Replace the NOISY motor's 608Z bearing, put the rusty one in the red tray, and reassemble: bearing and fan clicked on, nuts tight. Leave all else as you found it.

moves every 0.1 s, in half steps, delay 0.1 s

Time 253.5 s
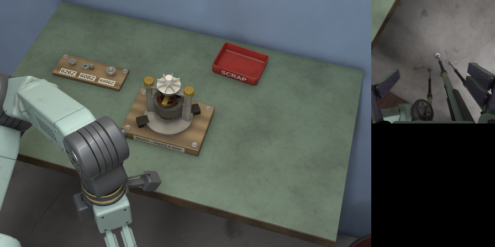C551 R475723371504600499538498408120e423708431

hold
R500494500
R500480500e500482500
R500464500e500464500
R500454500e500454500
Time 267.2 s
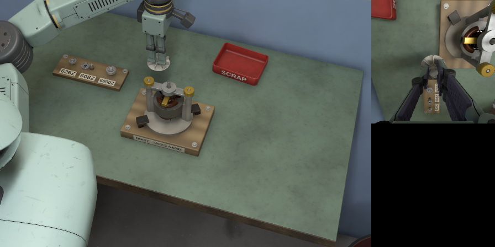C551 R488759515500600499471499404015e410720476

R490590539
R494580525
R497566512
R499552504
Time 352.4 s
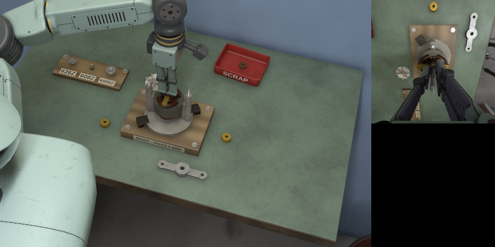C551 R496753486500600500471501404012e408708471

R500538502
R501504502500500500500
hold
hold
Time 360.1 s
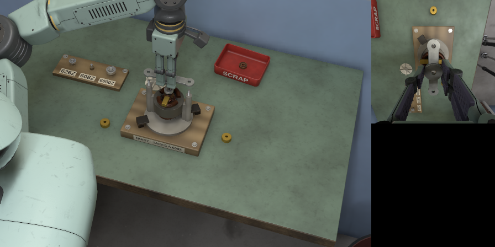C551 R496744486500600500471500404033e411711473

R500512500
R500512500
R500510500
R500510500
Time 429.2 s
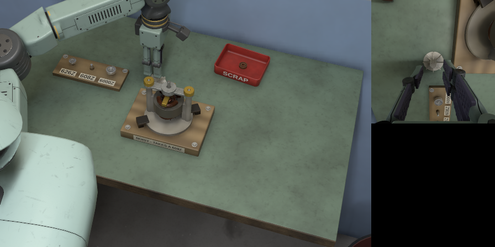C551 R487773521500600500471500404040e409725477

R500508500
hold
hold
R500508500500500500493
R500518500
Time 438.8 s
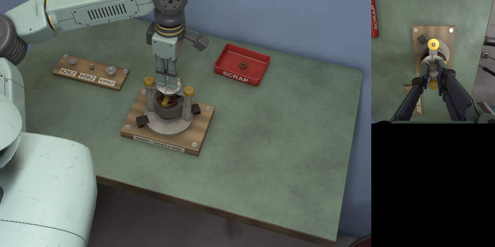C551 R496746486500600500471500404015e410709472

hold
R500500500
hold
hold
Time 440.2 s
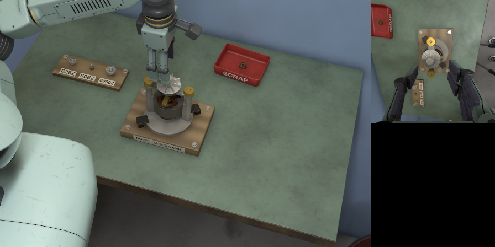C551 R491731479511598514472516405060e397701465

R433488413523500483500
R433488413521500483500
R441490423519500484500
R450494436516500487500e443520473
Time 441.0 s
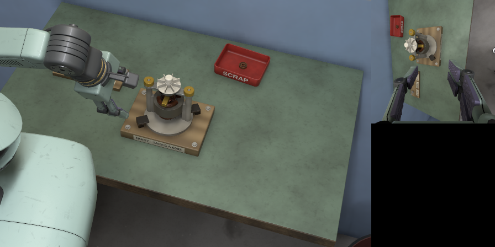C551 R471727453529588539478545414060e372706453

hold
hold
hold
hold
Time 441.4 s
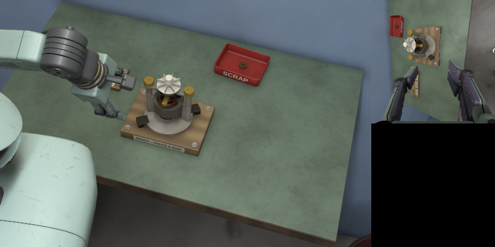C551 R470727452529588538478545414060e372706453

hold
hold
hold
hold
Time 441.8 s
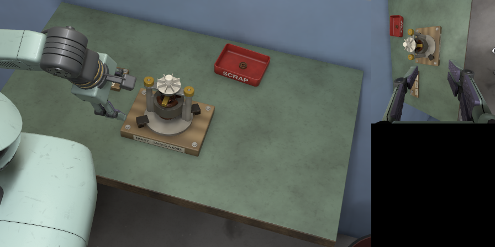C551 R470727452529588538478545413060e372706453

hold
hold
hold
hold
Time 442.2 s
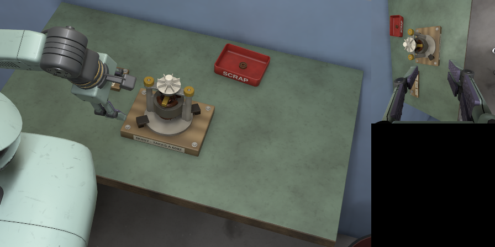C551 R470727452529588538478545413060e372706453

done
